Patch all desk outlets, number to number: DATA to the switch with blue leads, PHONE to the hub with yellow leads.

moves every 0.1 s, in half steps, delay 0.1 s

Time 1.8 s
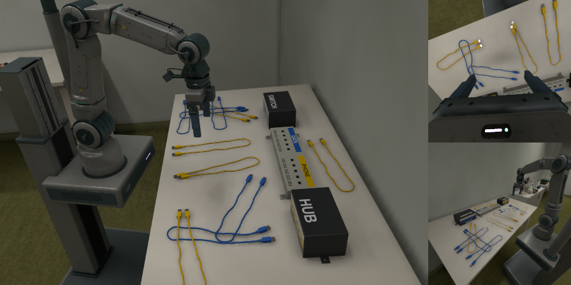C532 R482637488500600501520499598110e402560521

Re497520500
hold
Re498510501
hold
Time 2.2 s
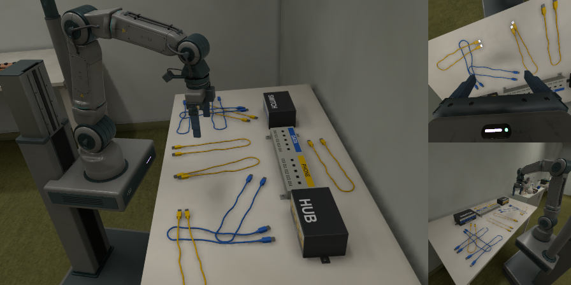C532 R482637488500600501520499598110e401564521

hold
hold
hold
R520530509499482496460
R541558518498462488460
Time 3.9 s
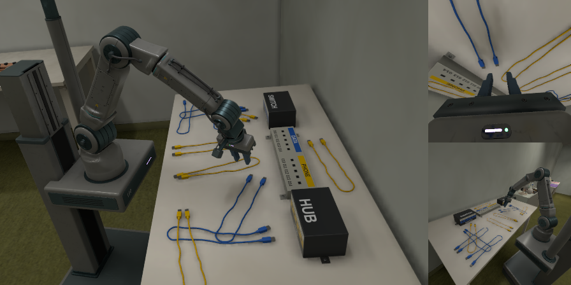C532 R512683502519592534413500549030e431579504

R511522507
hold
hold
hold
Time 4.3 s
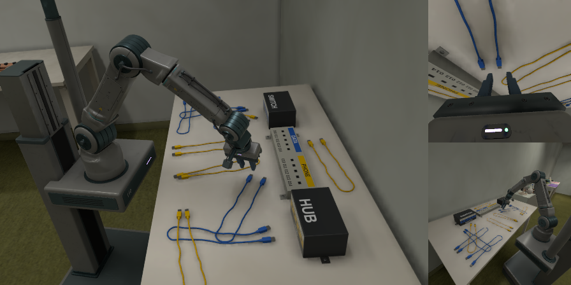C532 R516689504518591537410500544030e436583501

hold
R500518500
R500534500
R502542499500498500500
R500540500
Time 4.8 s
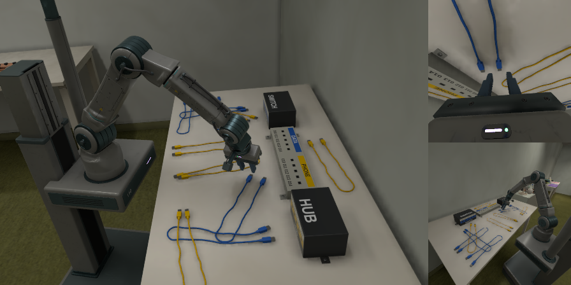C532 R516693504518591537410500544030e437585500

R501534502
R500528503
R500518500
R500512500
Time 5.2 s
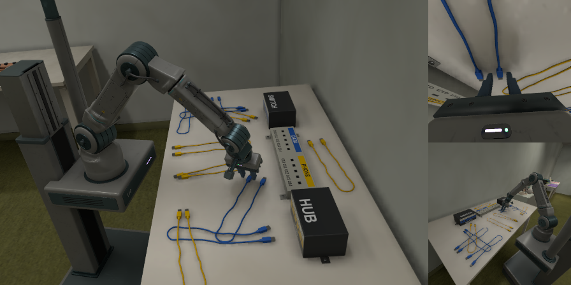C532 R516700504518591537410500543030e441588498

R500508500
R500508500
hold
R500502500
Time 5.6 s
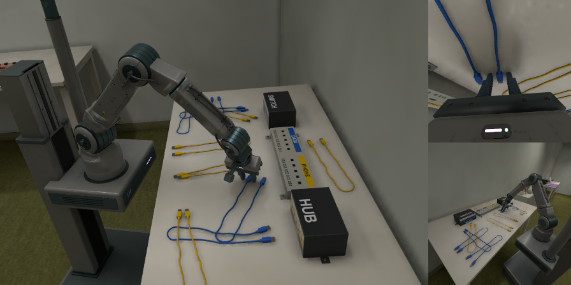C532 R516702504518591537410500543030e441589497

hold
hold
R500502500
R500506500
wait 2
R501504502
R501502502498500501470
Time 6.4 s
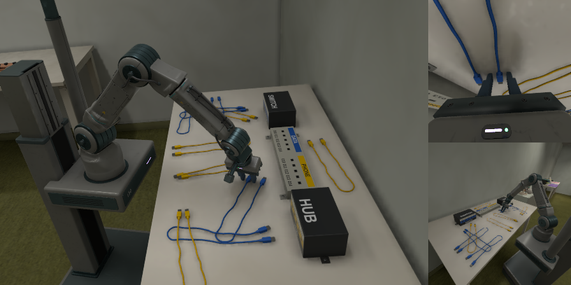C532 R516703504518591537410500543030e442589497

hold
hold
hold
R501496504
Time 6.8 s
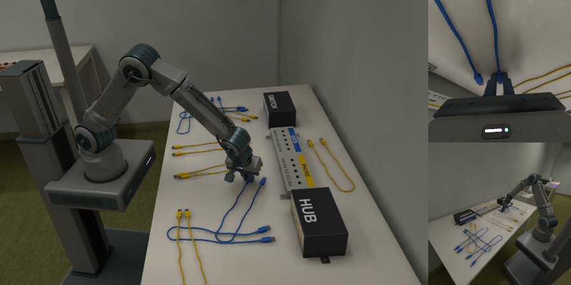C532 R516703504517592536410500543013e442589498

R502468514501502502500
R505434527500506500500
R508414553500520500500
R512414581500532500500
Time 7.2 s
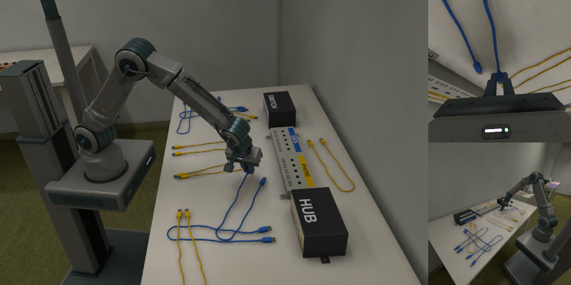C532 R517693508519592536412500547013e439586501

R518434607500540500500
R520460624502546499500
R523478631502550499500
R525484633499552498500
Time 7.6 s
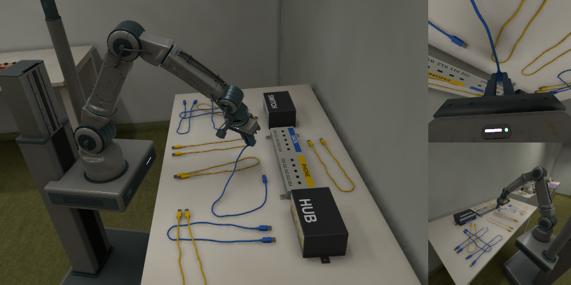C532 R520681532529591529431499572013e431577516

R525488633500552500500
R525488633502550499500
R526488634502550499500e497516619
R528490638500550500500
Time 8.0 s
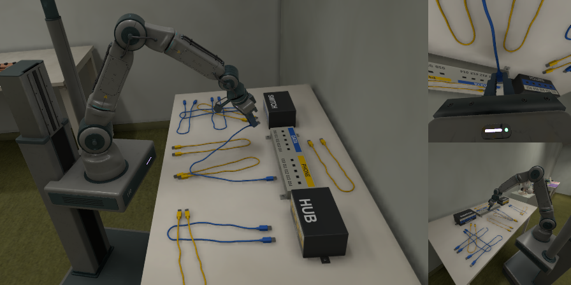C532 R526679561537591516462499592013e430576537

R527500639500546500500
R526514629500542497500
R519540598500530497500
R513566562502518499500
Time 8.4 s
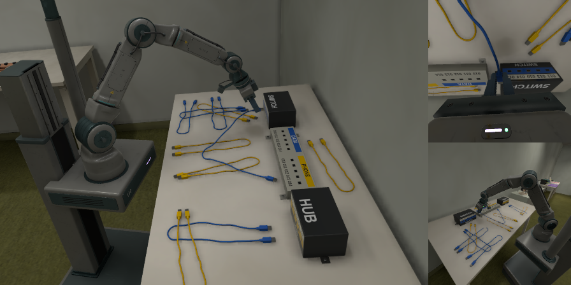C532 R531680589541591503493500600013e431585563

R506566526
R502552506
R499528498500500500500
R499510498
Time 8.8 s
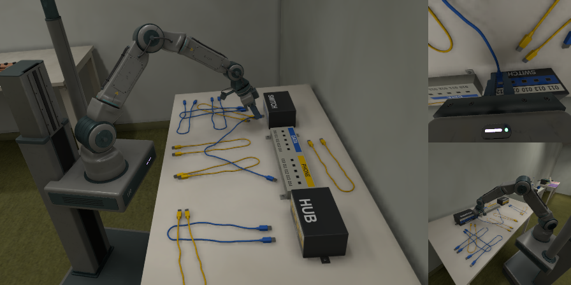C532 R532693594541591501499499600013e435593573

hold
hold
hold
R504500502500504503500
R510500502501506504500
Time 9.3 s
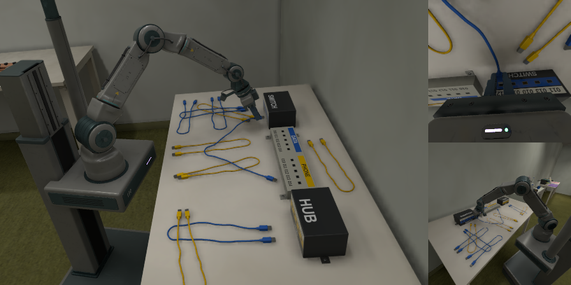C532 R532693594540591501499500600013e436594573

R514500501500504503500
R517500499
R521500501
R523500499500500497500
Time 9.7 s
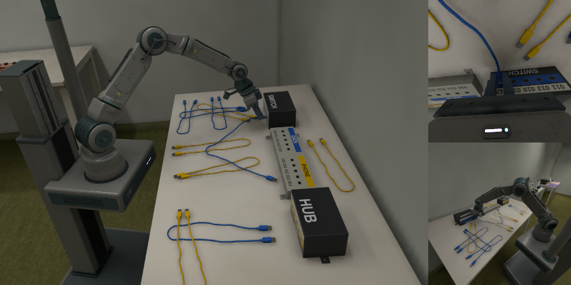C532 R536693594539592499502500600013e438596574

R517500499
hold
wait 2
R513498497501500494500
R520498496501500492500
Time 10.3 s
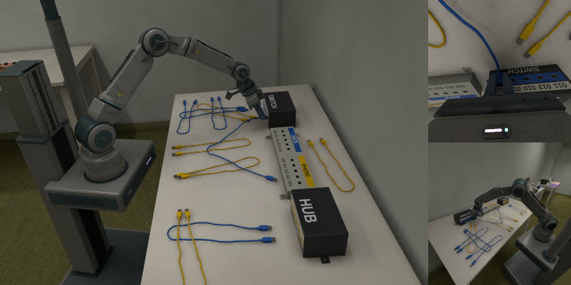C532 R537694594539592499502500600013e440598574

R526498497501500492500
R530498496500500490500
R533498493
R535498495
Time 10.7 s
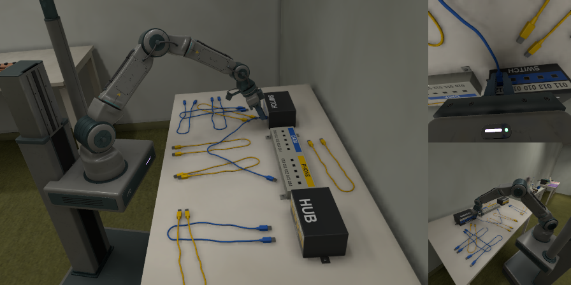C532 R538694595541591499501500600013e440598574

hold
R527498495
R515498496502502496500
R503496497502502499500
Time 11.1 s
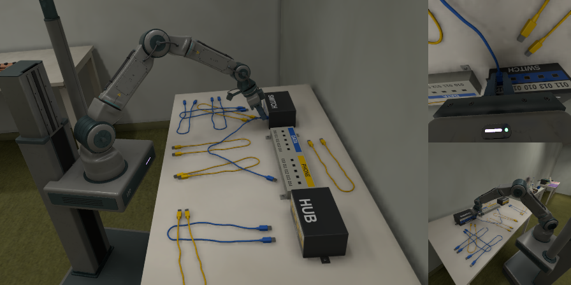C532 R539694594541591499501500600013e441599574

R502496496
R502496496
R502496496
hold
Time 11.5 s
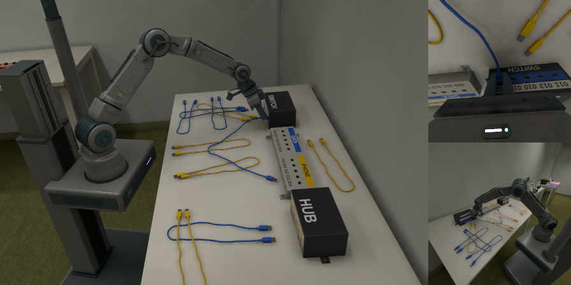C532 R539694594541591500501500600013e440598573

R500500500500500500500
hold
hold
hold
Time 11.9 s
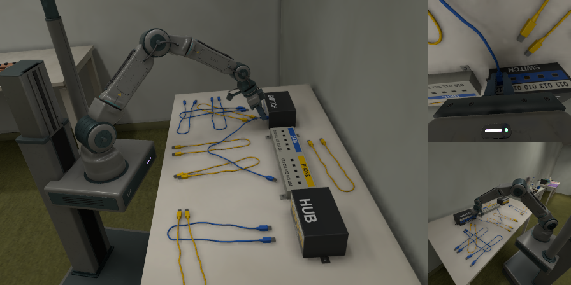C532 R539694594541591500501500600013e440598574

R499500498500500500510
hold
R499496498
R489472499500502500500
R476442496
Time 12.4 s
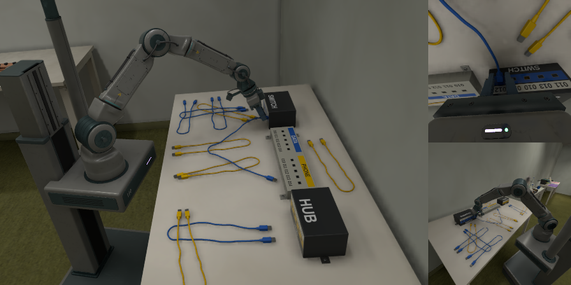C532 R539694594541591500501500600023e440598574

R471424480499490506500
R474424454499474514507
R487448428497458521500
R496476417495448525500
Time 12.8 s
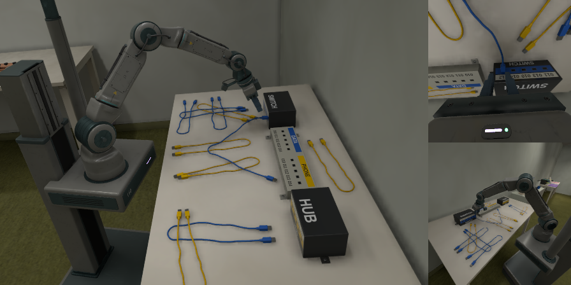C532 R534680590537593503493500600030e435588566

R502496418492444528500
R500500422487442529500
R500502428485440528500
R502502431482440525500
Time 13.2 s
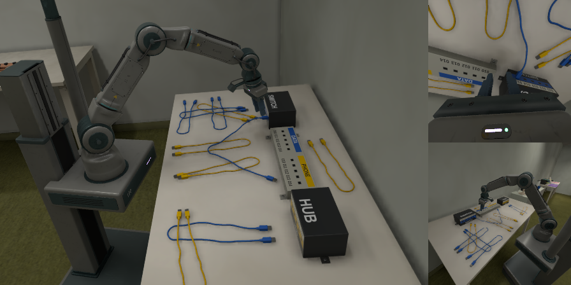C532 R533676573516598508453501589030e443588550

R501504432481442521500
R500502435480442519500
R500502435476442518500
R500504438473442515500
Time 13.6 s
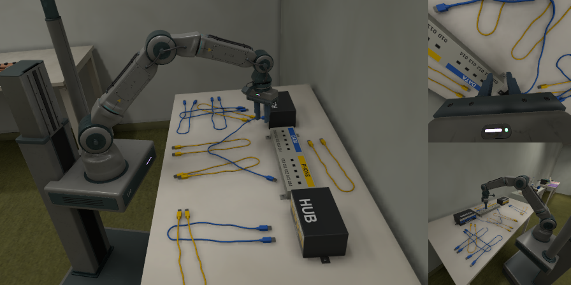C532 R533677558498600497420500560030e451594545

R500502438472442510500e504506507
R502500436471442509500
R500502438471442506500
R500502435470442501500
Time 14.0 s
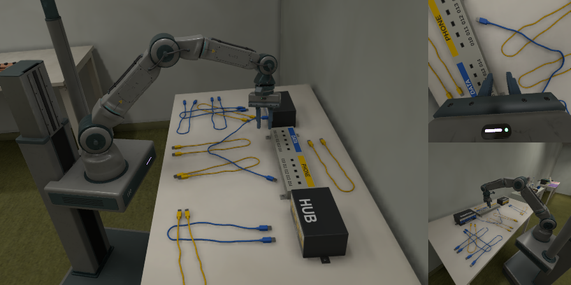C532 R534678544496597475402501519030e452595546

R499500433470442499500
R500500435471442496500
R501504432472442492500
R501506429473442489500
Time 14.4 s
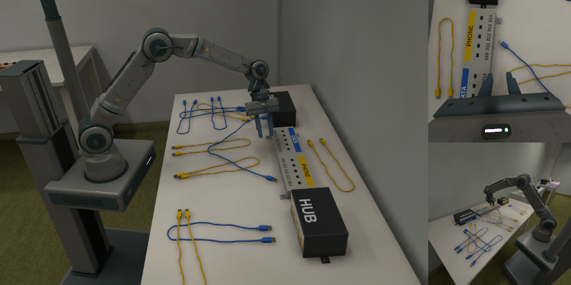C532 R534678530512589455403501476030e447590545

R501512426474442485500
R501520429477442485500
R500520450485458489500
R500516474492478494500
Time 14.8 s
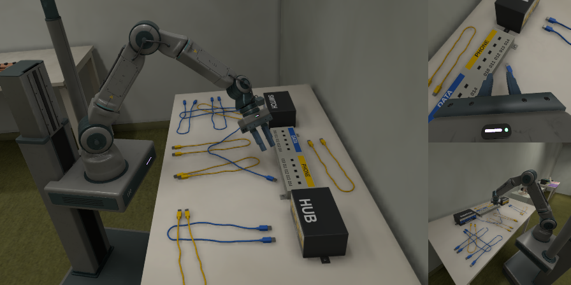C532 R534681514541577451423501436030e439583543

R501512489496488495500
R500510490496490495500
R500510487496490495500e502506524
R501512489497492497500e502510527
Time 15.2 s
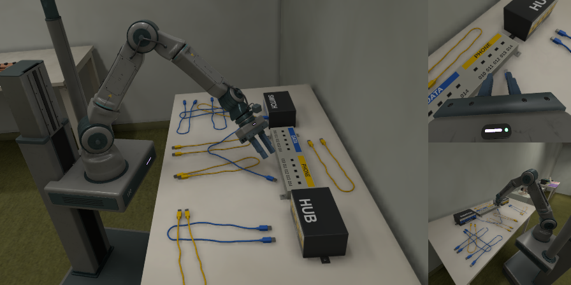C532 R534684510551573454432501427030e438583545

R502510490496492495500e503512529
R501508489496490495500e503512532
R498526486499492498500e514532561
R496538480500492500500e524570613
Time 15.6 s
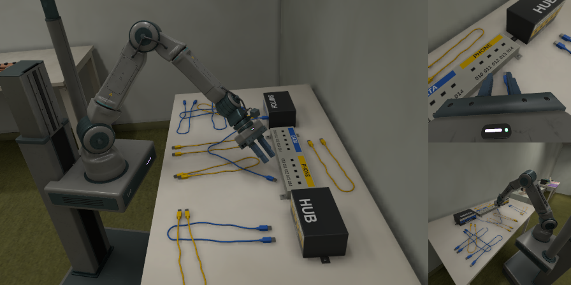C532 R534686507556570456437501422030e439585552

R498514488497490497500e513600653
R502494496496492495500e505600634
R501506492496494495500
R502518483497496497500
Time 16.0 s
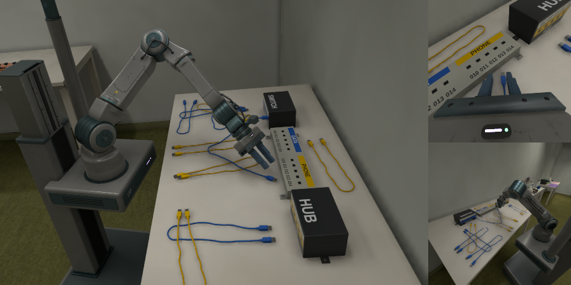C532 R534690505560569459443501418030e442603578

R502510490
hold
hold
hold
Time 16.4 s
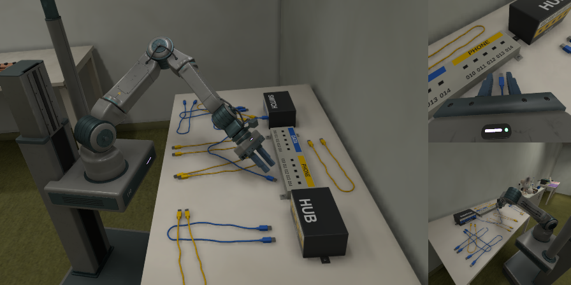C532 R534693503562567459444501417030e444610583

R499524496499502498500
R501546494499504498500
R502546499
R499530498
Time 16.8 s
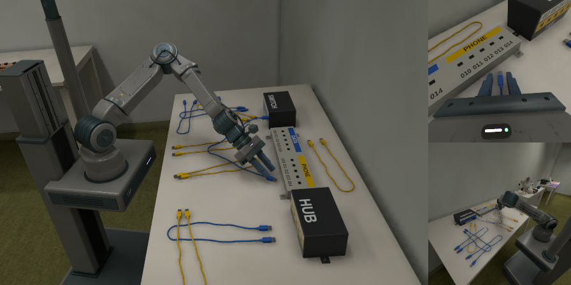C532 R534699503561567458443500418030e446616585

R499518498
R500512500
R500506500
R500502500500500500470
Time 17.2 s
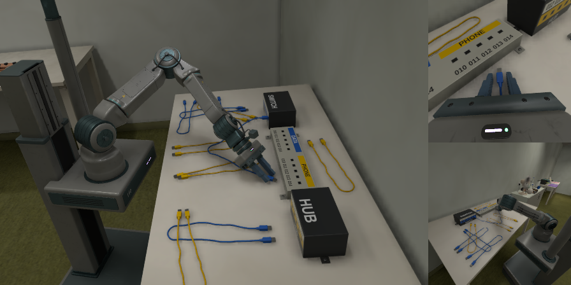C532 R534703502561567458443501418030e448622587

hold
hold
hold
R501496502
R501472507503504503500
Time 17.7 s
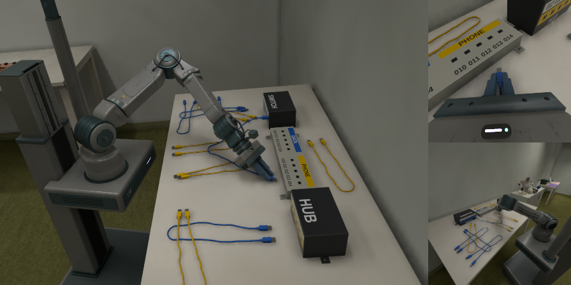C532 R534703502561567457443501418013e448622587

R505446512504508505500e477392441
R509448511505510503500e480440473
R506470508505512506500e491516523
R503484510505514509500e498544541
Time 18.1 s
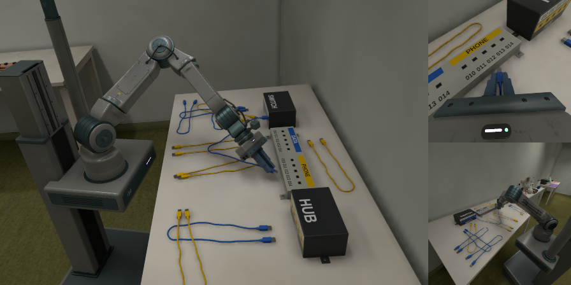C532 R535694504558569457439502421013e444609581

R501484504505516506500e500538531
R503484503507516505500e504536523
R504484507506516508500e504536520
R502484509506516508500e506534516
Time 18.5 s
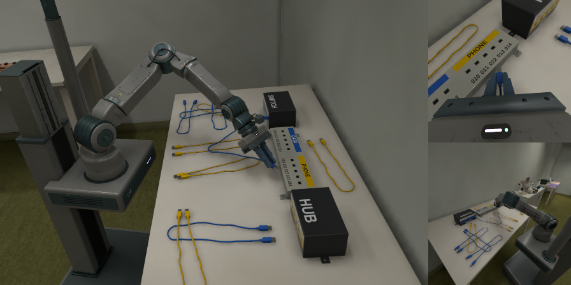C532 R536691506549574454431501428013e444617588

R507478512512524508500
R514468523520538515500
R517464530527550517500
R518466532528554515500
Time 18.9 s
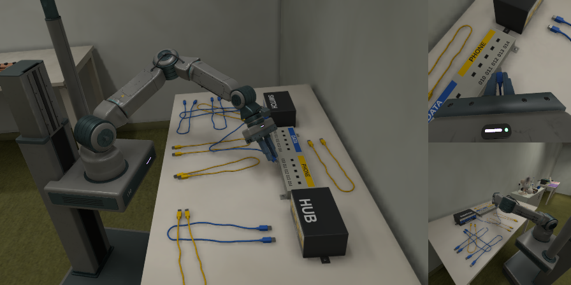C532 R538686509534582453418501443013e448626589

R518472532531554513500
R520476530533554509500
R520480530535554505500
R520484530537554501500
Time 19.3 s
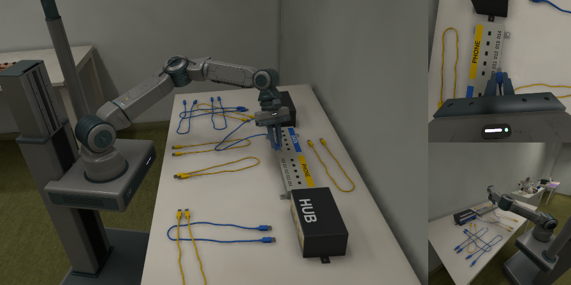C532 R541680516508593464402500480013e458628578

R518486532537554498500
R517488530537552495500
R517490530535552492500
R519490529534552488500
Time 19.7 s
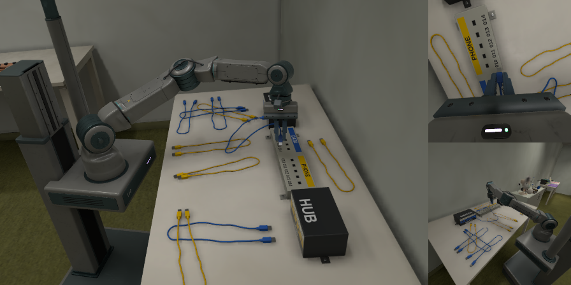C532 R545676523498599488402500520013e465626564

R516490528534552485500
R512490527532554482500
R510492528527554480500
R510492531526552478500
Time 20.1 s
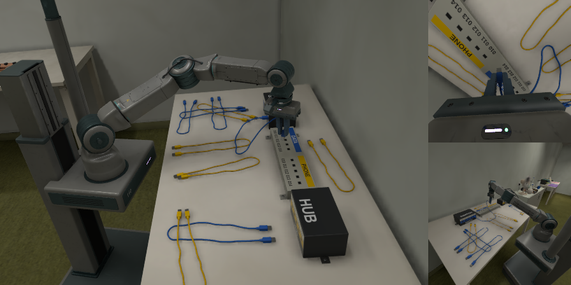C532 R548674529508599511418500557013e464621561

R510492531524552475500
R507492530520552473500
R507492533517552470500e451488566
R507496536514552470500
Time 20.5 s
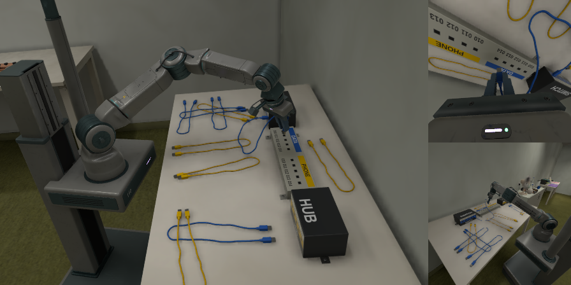C532 R551673535532593520446500584013e457615570

R508502540511552470500
R509504545509552467500
R507520543505544472500
R508540540502532480500
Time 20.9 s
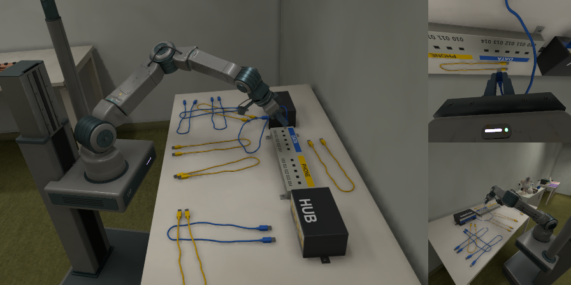C532 R552673544559580510483500599013e445616586

R507550528501518489500e485544541
R503548513
R501532502
R502514499
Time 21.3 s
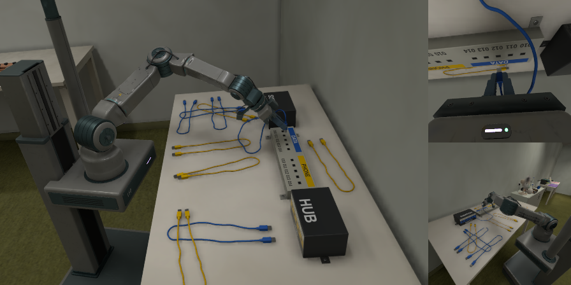C532 R553682550567574501499500600013e440624596

R500502500
hold
hold
R500500500
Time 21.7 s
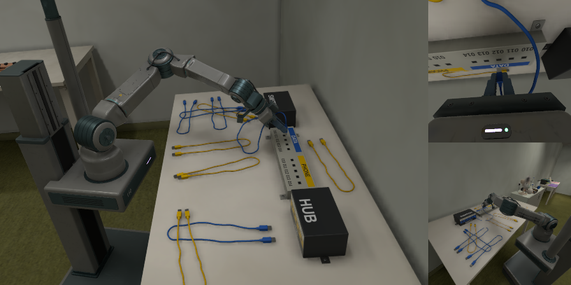C532 R554684550567574501499500600013e441625595

R501508502
R501518502499500498500
R501522502
R500520503499502498500
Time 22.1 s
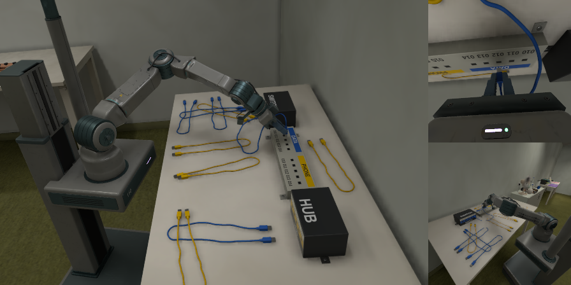C532 R554686550567574501499500600013e441625596

R500518500
R500520500
R500524497501500502500e507518502
R500526500501500504500
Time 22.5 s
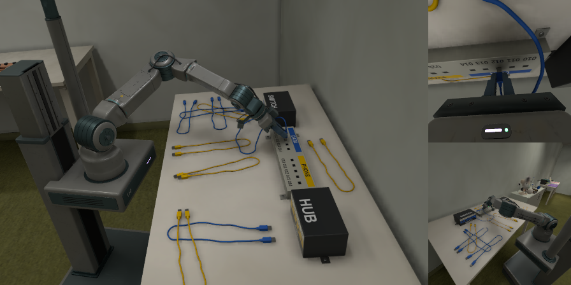C532 R554690550568573500500500600013e441628596

R500526500
hold
hold
hold
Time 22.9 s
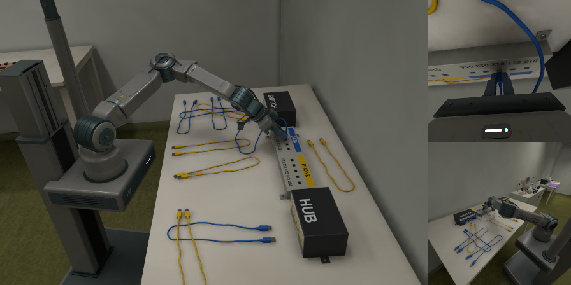C532 R554692550568573500500500600013e442629597

R501524502
R501532502499500506500
R501540502499500508500
R503546503499498511500
R503550503500498513500
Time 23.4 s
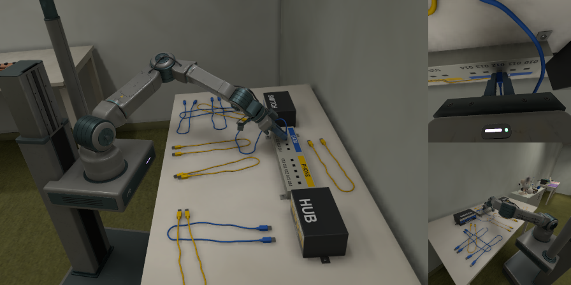C532 R554692550568573500500500600013e442630597

R503548503
hold
R504542502
R503522503499500506500e504510499
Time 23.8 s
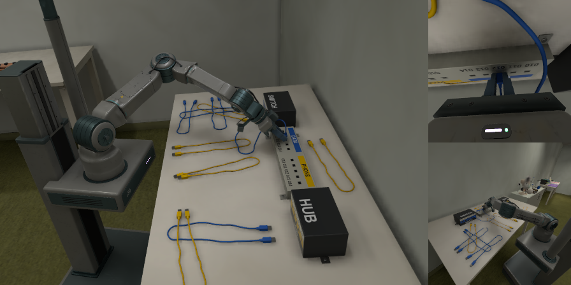C532 R554693550568574500499500600013e443630596

R501502502500500503500e497502503
R501498502501500502500
R501498502500500500500
hold
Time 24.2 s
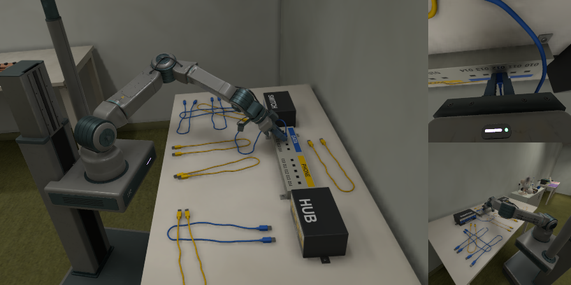C532 R554693550567574500500500600013e442630597

hold
R503498503500500500510
hold
hold
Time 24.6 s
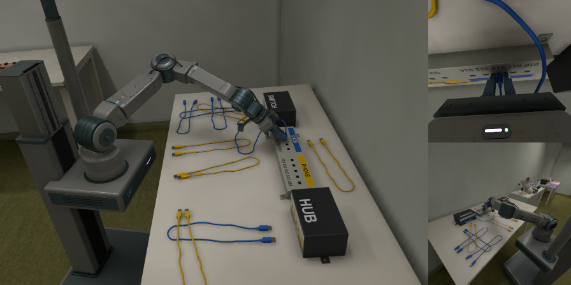C532 R554693550567574500500500600023e442630597

R499500498
R486486496
R464462494
R447438477e465452505
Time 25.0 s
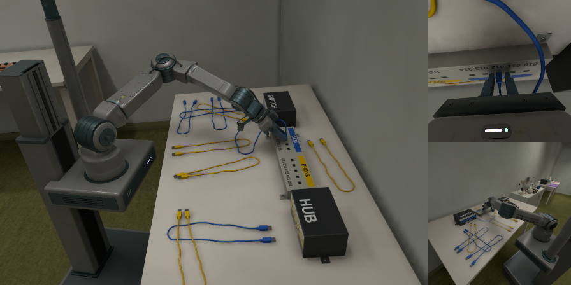C532 R553692550567574500500501600023e441629597

R443426446e472444492
R454428416e493442472
R467436395e517448455
R478444386e529454444
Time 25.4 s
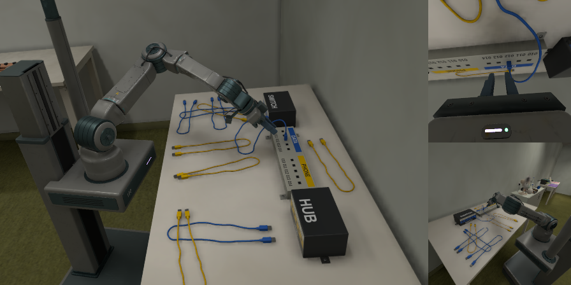C532 R542677540567574500500501600023e436617595

R482450388e534462441
R484454399e531468443
R486464418e526474450
R491476445e516484466
